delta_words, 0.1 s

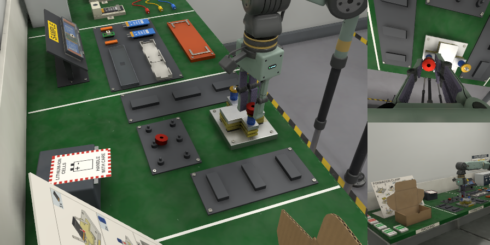R 133 493 627, 0 100 0, -47 0 88, 27. Base. Camera 589, -2 65 76, 100 3 0

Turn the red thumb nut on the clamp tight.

R away 1 cw 29 close 9 B500500500
